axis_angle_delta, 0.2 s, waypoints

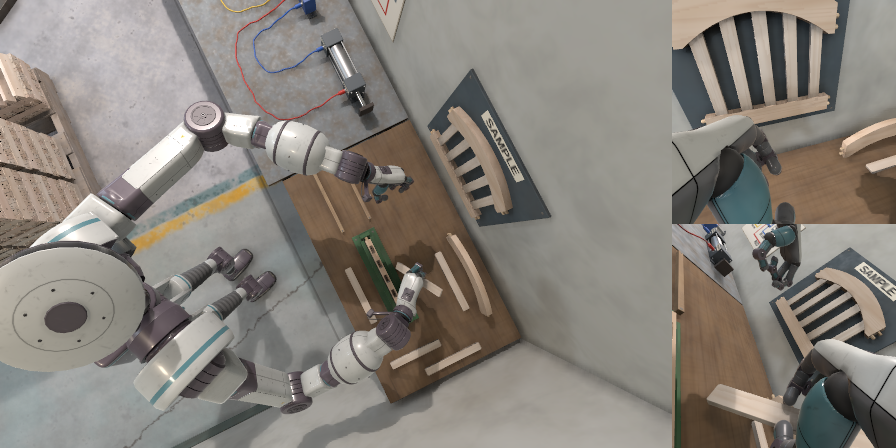R 630 -561 140, 46 -23 -86, 83 44 33, 11, tips 25 35 134, 26 77 136, 8 56 78. L 776 -290 201, -16 -42 -89, -93 35 0, 24, tips 24 -28 133, 25 -89 135, 9 -55 93. Base. Camera 514 -264 1407, 4 4 -100, 68 -73 0

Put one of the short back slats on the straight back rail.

right position: -0.1 3.4 1.7; rotation: -0.72 -0.33 0.60 9.9; gripper: 0.0; thumb: 0.1 1.2 -0.5; index: 0.2 -1.2 -0.6; middle: 0.0 -0.1 0.1
left position: 0.0 0.0 0.0; gripper: 2.4; thumb: 0.0 0.0 0.0; index: 0.0 0.0 0.0; middle: 0.0 0.0 0.0
